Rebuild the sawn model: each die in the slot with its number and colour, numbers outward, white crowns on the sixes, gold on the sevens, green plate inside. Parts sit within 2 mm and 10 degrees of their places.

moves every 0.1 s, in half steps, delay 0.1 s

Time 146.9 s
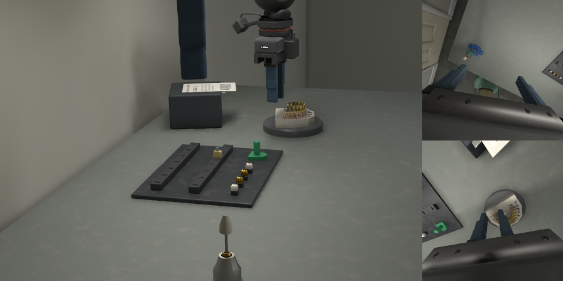C518 R527590592500600501547499588027e650512619 L494531405500600500499500600110e559493297

R476496454498538500500
R476494454500538502500
R478494453500538502500
R478494453500538500500
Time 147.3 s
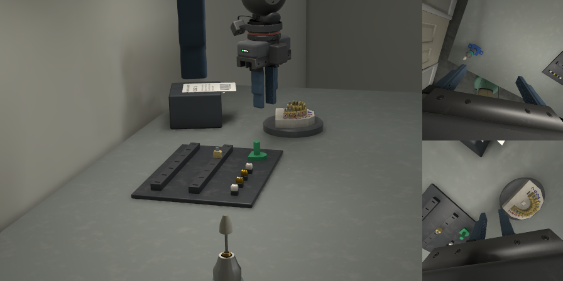C518 R521590582500600501570500571027e640499615 L494531405500600500499500600110e559493297

R476494454500538500500
R474494452500538500500
R476496454498538500500
R476496454498538502500
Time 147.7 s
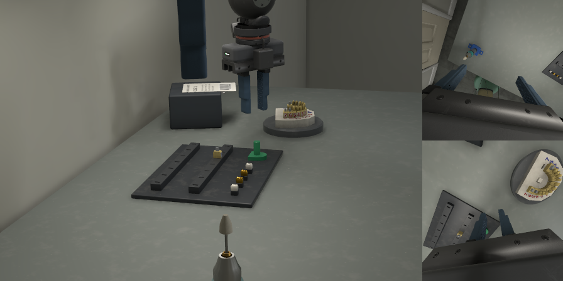C518 R516590573501600501586499551027e629489610 L494531405500600500499500600110e559493297

R476494454500538502500
R476494454500538500500
R474496454500538500500
R474498452500538500500
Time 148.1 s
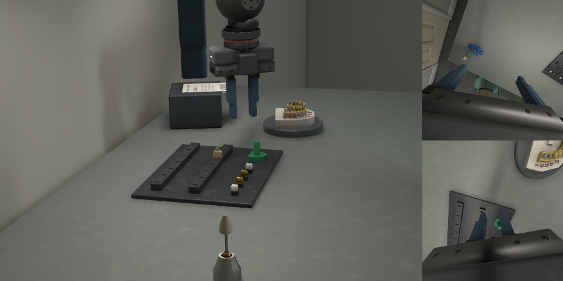C518 R509590562500600500598500521027e620483604 L494531405500600500499500600110e559492297

R476496454500536502500
R476498454500538502500
R477500458500536500500
R479502459498532500500
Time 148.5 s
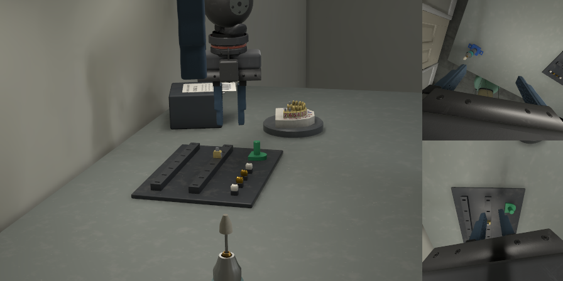C518 R504590554500600501600500496027e610477597 L494531405500600500499500600110e559492297

R482504465498526500500
R486510470500522500500
R487512476500516502500
R495512485
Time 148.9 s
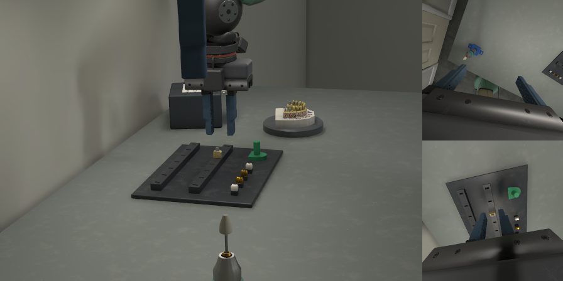C518 R499593546500600500596500474027e602474591 L494531405500600500499500600110e559492297

R501510494500502500500
hold
hold
R502496500
hold
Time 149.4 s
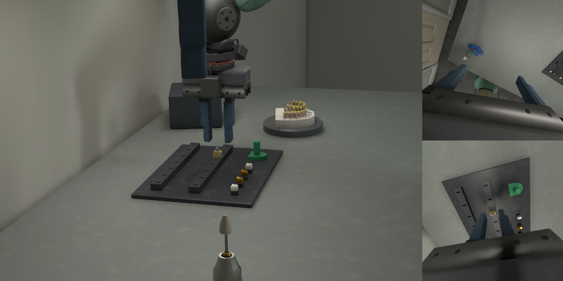C518 R498595545500600500596500472027e599474589 L494531405500600500499500600110e559492297

R502500500
R502510498
R502518498500500500495
R502520500
R504516499
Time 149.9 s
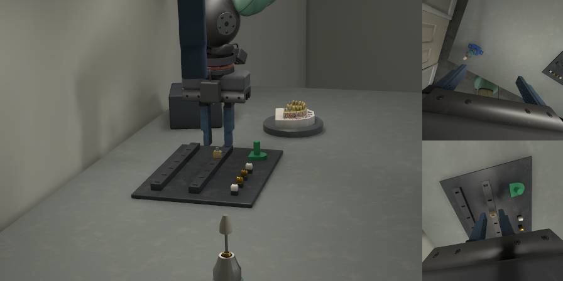C518 R498597544500600500596500472027e598476589 L494531405500600500499500600110e559492297

R504510499
R502504498
hold
hold
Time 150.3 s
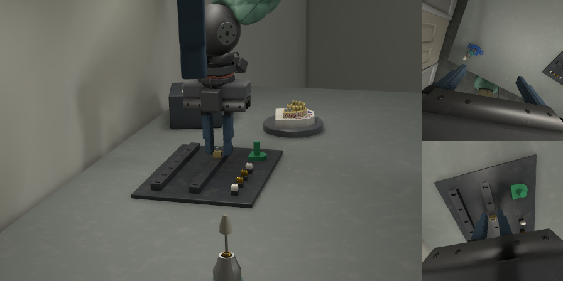C518 R499601545500600500596500472022e597477589 L494531405500600500499500600110e559492297

R504496499500500500478
hold
hold
hold
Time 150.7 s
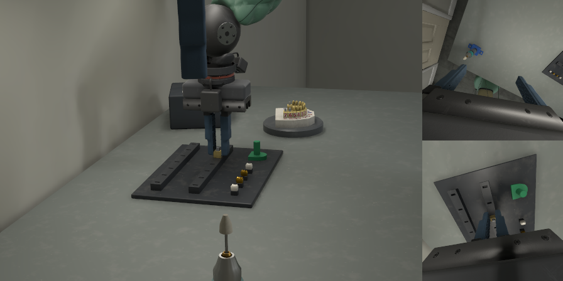C518 R498601545500600500596500472013e597477589 L494531405500600500499500600110e559492297

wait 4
R502494500
R502490500
R502486498
R502480498
R502472498
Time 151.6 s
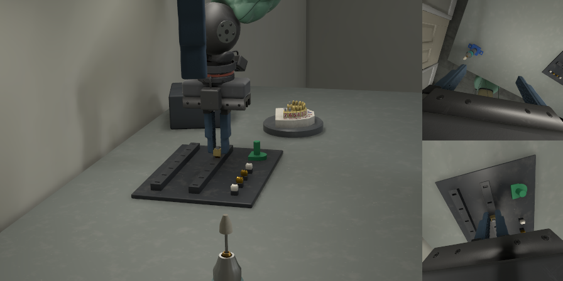C518 R498600545500600500596500472013e597477589 L494531405500600500499500600110e559492297

R504462499502498500500
R507452505502488500500
R510446510500478500500
R515450521500472500500
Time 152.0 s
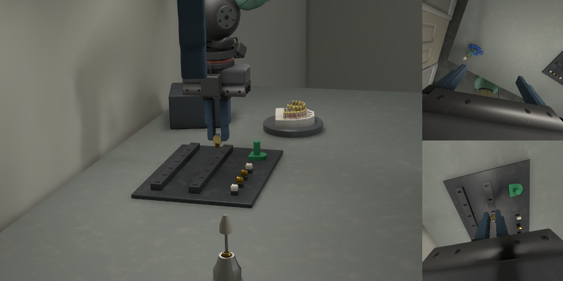C518 R499594545500600500596500474013e600474590 L494531405500600500499500600110e559492297

R520460528500466498500
R524472536500464498500
R527482539500464498500
R527488543502464498500
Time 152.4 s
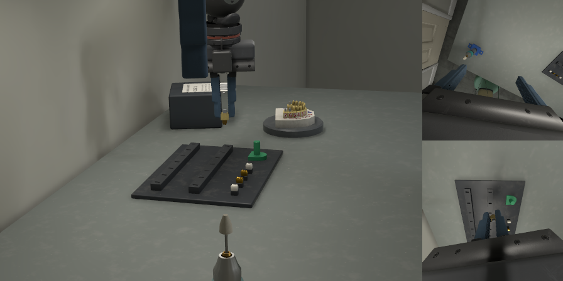C518 R502585551501600500600499500013e609476596 L494531405500600500499500600110e559492297

R527492543502464500500
R527494543502464500500
R530496545500464498500
R530496545500464498500
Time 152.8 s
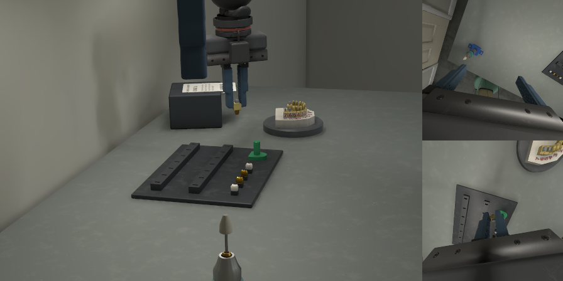C518 R508584561501600501596499527013e618481603 L494531405500600500499500600110e559492297

R528496545502464500500
R527496543502466500500
R527496543502464500500
R530496545502464498500
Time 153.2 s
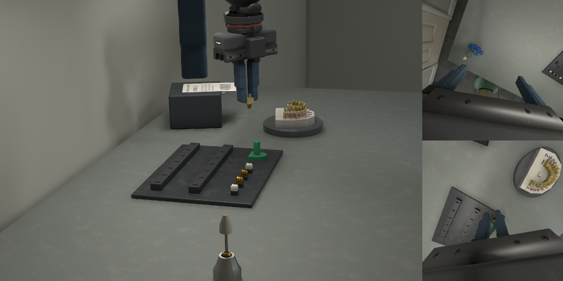C518 R513584571502600501586498552013e627488609 L494531405500600500499500600110e559492297

R530496545502464498500
R530496545502464500500
R527496543502466500500
R528496545502464498500
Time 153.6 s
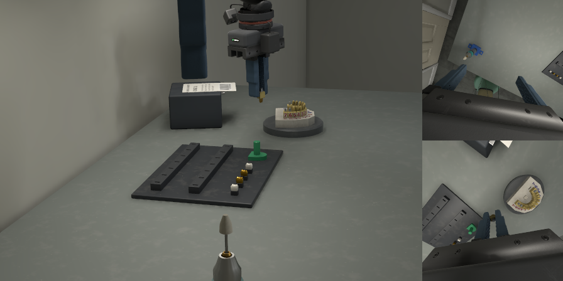C518 R519584580502600502570497571013e637495614 L494531405500600500499500600110e559493297

R528496545502464498500
R530496545502464500500
R530498545502464500500
R530500545502464500500
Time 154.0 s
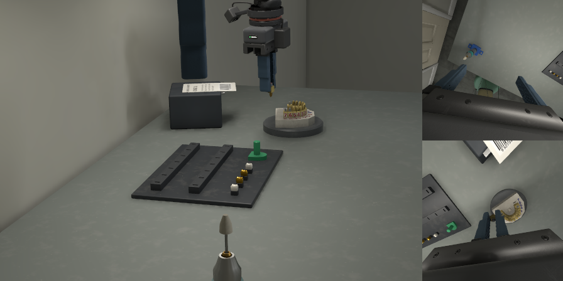C518 R525584591502600504546496589013e646505618 L494531405500600500499500600110e559493297

R527502541502466500500
R526506535500470500500
R525512532500474500500
R519522523502482500500
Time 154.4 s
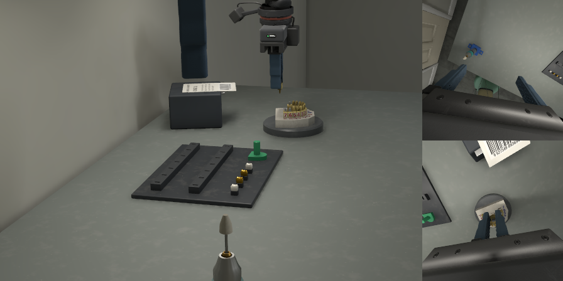C518 R530585600501600505521495598013e654519621 L494531405500600500499500600110e559493297

R513528512502490500500
R507524503502496500500
R506514499
R505504497
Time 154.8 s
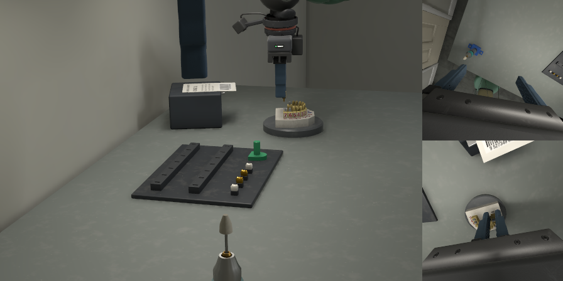C518 R532591604501600506512494599013e656526621 L494531405500600500499500600110e559493297

R506498499
hold
hold
hold
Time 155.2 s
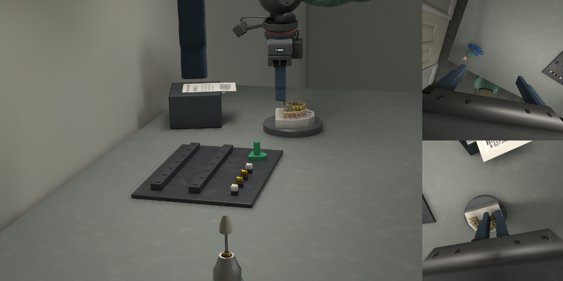C518 R532592604501600506512494599013e656526621 L494531405500600500499500600110e559493297

hold
hold
R507494496
hold
hold
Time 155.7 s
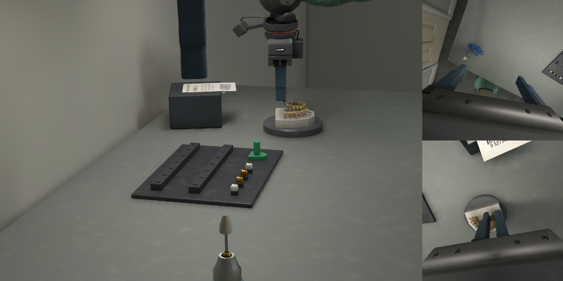C518 R532592604501600506512494599013e656526621 L494531405500600500499500600110e559493297

hold
R506498501
R508502500498500498500
R508504498
R508506498
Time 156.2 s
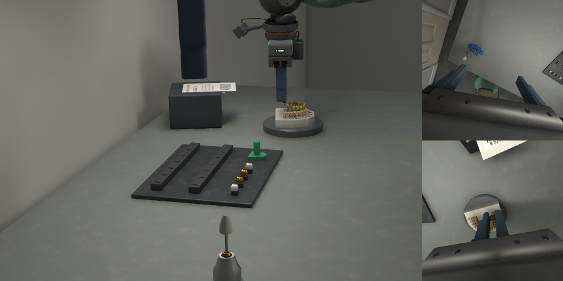C518 R532593604501600505512495599013e657526621 L494531405500600500499500600110e559493297

R508506498
R506506499
R506506501
R506506501
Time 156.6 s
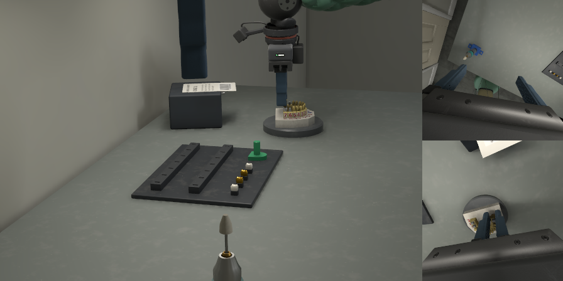C518 R532595604501600505512495599013e656526621 L494531405500600500499500600110e559493297

R506508499
R506506499
R506502499
R506498499
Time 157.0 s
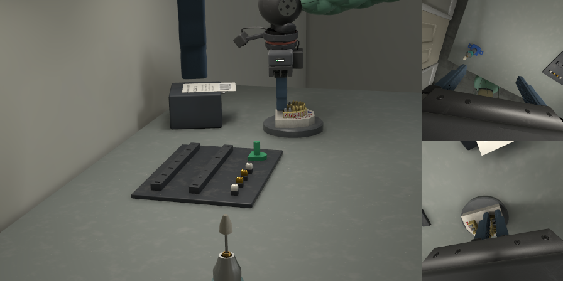C518 R532598604501600505512495599013e656525621 L494531405500600500499500600110e559493297

hold
hold
R504496499
hold
hold
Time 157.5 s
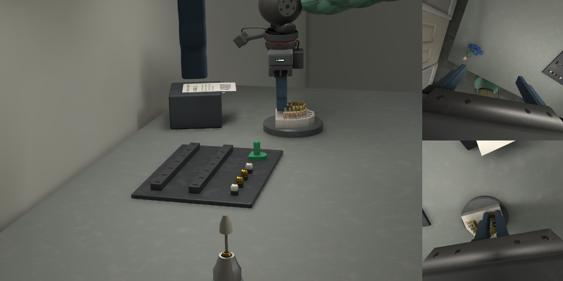C518 R532598604501600505512495599013e656524621 L494531405500600500499500600110e559493297

hold
R506496499500500502510
R506496499500500502506
R506496499500500500500
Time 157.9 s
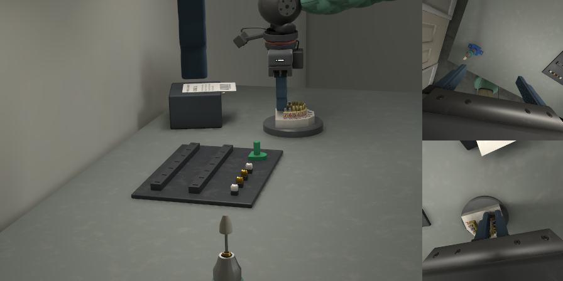C518 R532598604501600505512495599013e656525621 L494531405500600500499500600110e559493297

hold
R506490499
R506482499
R505472493
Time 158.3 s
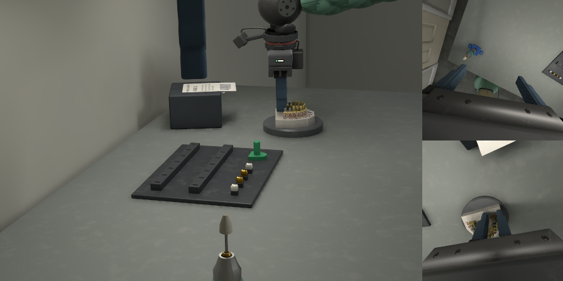C518 R532598604502600505512495599019e656525621 L494531405500600500499500600110e559493297

R502460479500504500500
R496458462500512500503
R488472443500524500500
R486486431500532500505
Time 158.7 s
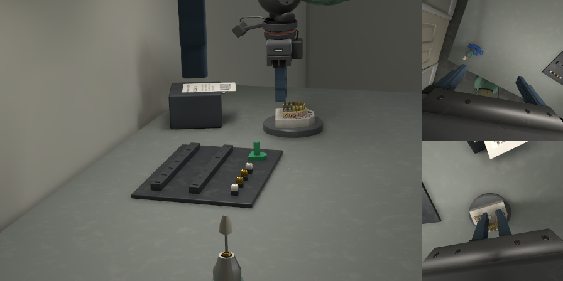C518 R531592601501600504515495599019e654520621 L494531405500600500499500600110e559493297

R485492430498536502500
R486494431498538502500
R484496432498538500500
R483494430498538500504
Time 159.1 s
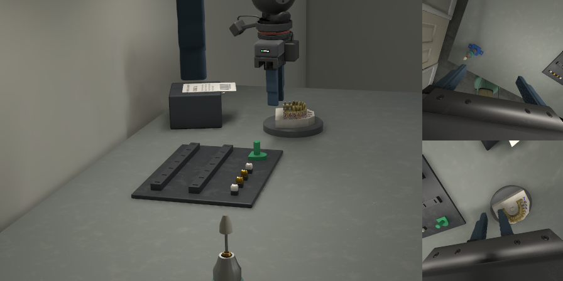C518 R528590587502600504538496592024e645504617 L494531405500600500499500600110e559493297

R483496428498538502500
R483494430498536502500
R485494430498538500500
R484496432498538500500
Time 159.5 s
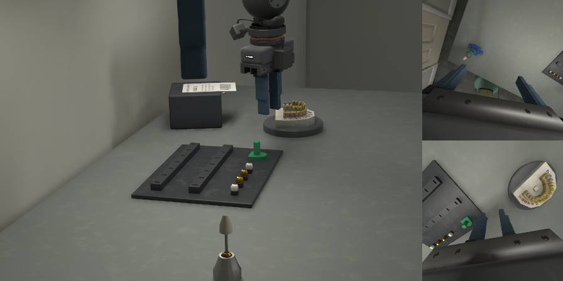C518 R523590570502600502565497576028e634492612 L494531405500600500499500600110e559493297

R481496430500538502500
R483496430500536502500
R483494430498536502500
R484494432498538502500
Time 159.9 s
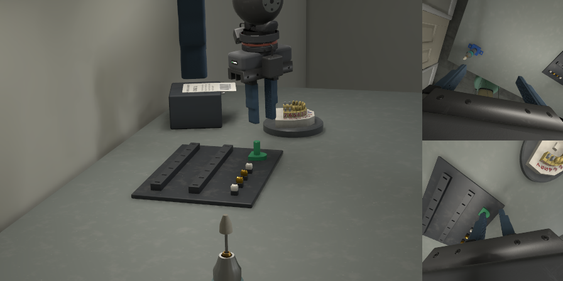C518 R518590555502600502584497554028e622483605 L494531405500600500499500600110e559492297

R484496432498538502500
R483496430500538502500
R483496428500538500500
R483494428498536500500
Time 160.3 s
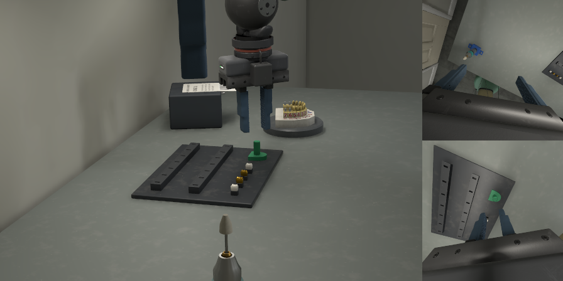C518 R514590540501600501596498528028e611476597 L494531405500600500499500600110e559492297

R481496430498536502500
R484496432500538502500
R484498432500536502500
R485500436500534502500
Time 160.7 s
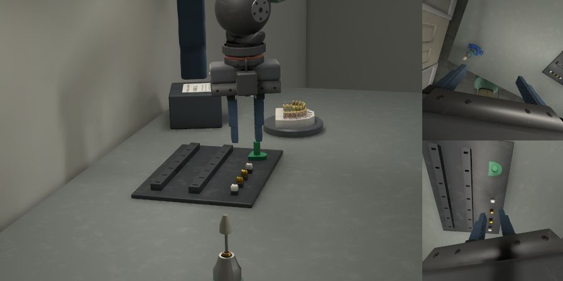C518 R510590525501600500600499500028e600469587 L494531405500600500499500600110e559492297

R485502440498532502500
R487506448498526502500
R489514457500518500500
R493516467500510500500
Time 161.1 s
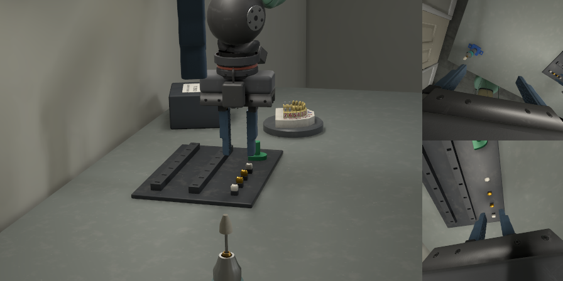C518 R506591512500600500597500477028e591465577 L494531405500600500499500600110e559492297

R498516480
R501510494500502500500
hold
hold
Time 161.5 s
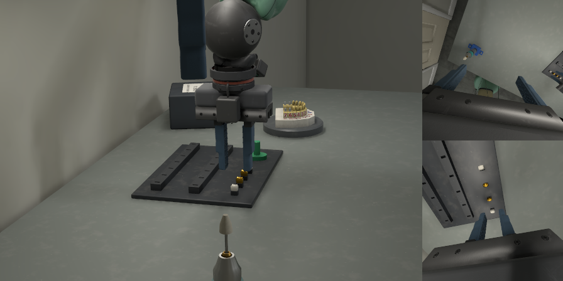C518 R505595508500600500596500473028e586466573 L494531405500600500499500600110e559492297

hold
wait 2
R502498500
R500498500
hold
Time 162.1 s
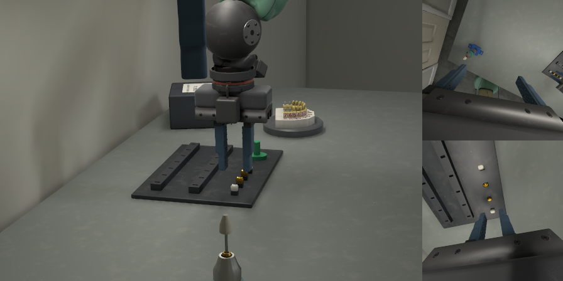C518 R505595508500600500596500472028e586466573 L494531405500600500499500600110e559492297

hold
hold
R504510497500500502500
R504522497500500502492
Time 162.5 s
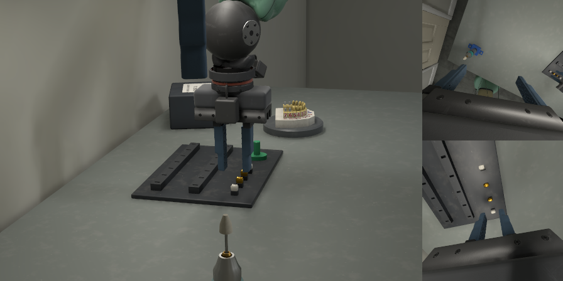C518 R505596508500600500596500472028e586466573 L494531405500600500499500600110e559492297

R502528498
R502524500
R502516500
R504508497
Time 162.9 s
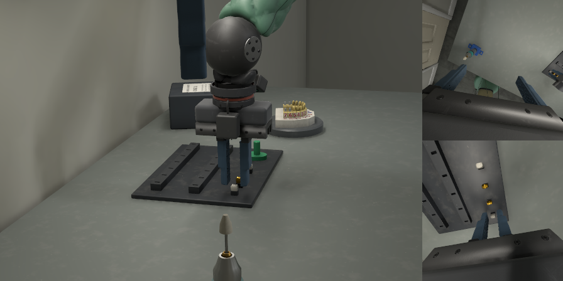C518 R505602508500600500596500472020e583468572 L494531405500600500499500600110e559492297

R504502497
hold
hold
R502498500500500500480
hold
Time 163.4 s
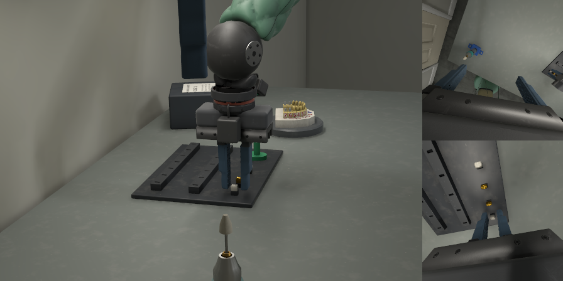C518 R505603508500600500596500472020e583469572 L494531405500600500499500600110e559492297

hold
hold
hold
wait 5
R502492498
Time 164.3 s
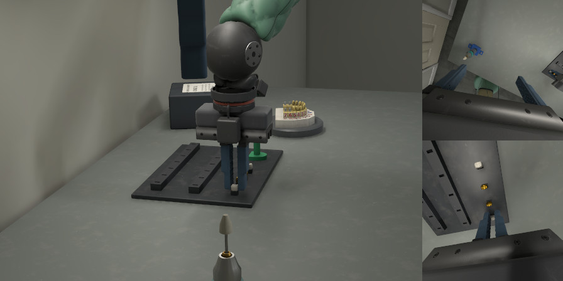C518 R505603508500600500596500472011e583469572 L494531405500600500499500600110e559492297

R502490498
R502486500
R502482500
R502472498
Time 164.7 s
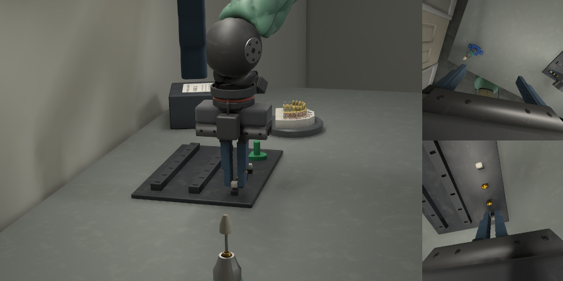C518 R505601508500600500596500472011e583469573 L494531405500600500499500600110e559492297

R504462499500498500500
R507446513500490500500
R512438530500480500500
R518450549500472500500
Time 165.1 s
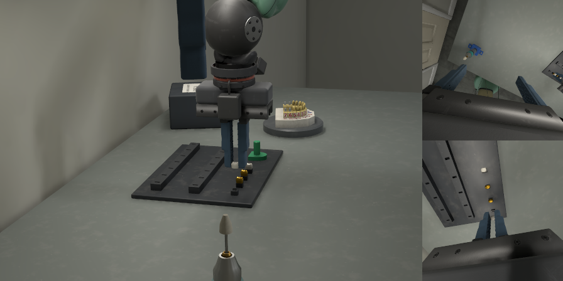C518 R505592510500600500597500477011e588466575 L494531405500600500499500600110e559492297

R523468563502466500500
R525482570502462500500
R525492570500462500500
R525498572500462500500
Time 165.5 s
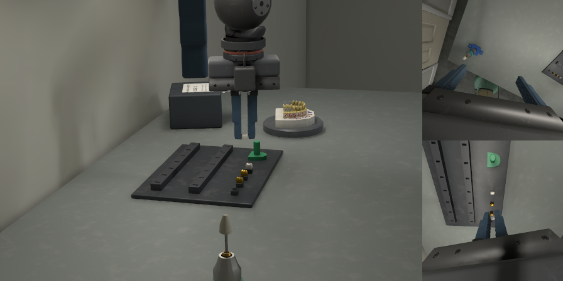C518 R509587522499600500600501500011e600469587 L495531405500600500499500600110e559492297

R526498574502464500500
R526496574502464500500
R525496572502462500500
R525496572502462500500
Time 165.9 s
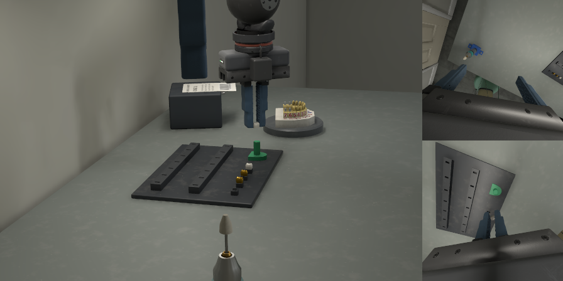C518 R515587541500600500595500531011e613477599 L494531405500600500499500600110e559492297

R525496572500464500500
R525496572500464500500
R526496574502462500500
R525496572502462500500
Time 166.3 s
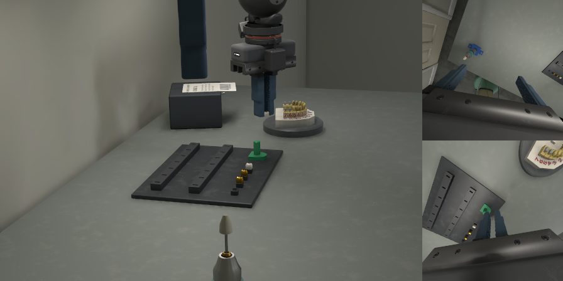C518 R520587557500600500582501557011e627487608 L494531405500600500499500600110e559492297

R525496572502462500500
R526496574500462500500
R527496572500464500500
R528496574502462500500
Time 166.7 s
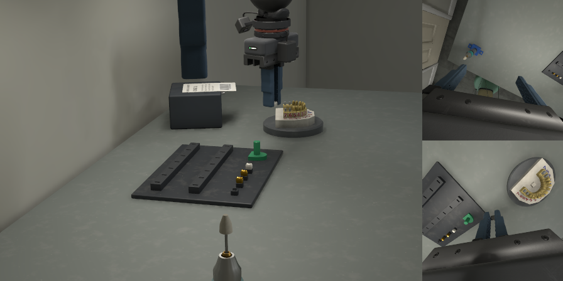C518 R525587573500600499563501578011e640498615 L494531405500600500499500600110e559493297

R528496576502462500500
R528498574502462500500
R527498572502464500500
R526500566500468500500
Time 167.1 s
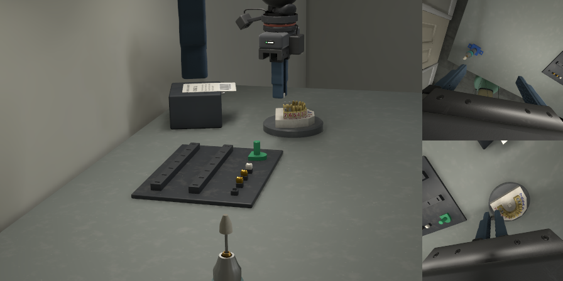C518 R530587589500600500538500592011e652514620 L494531405500600500499500600110e559493297

R524502558500472500500
R523510550502480500500
R518514537502488500500
R512516520
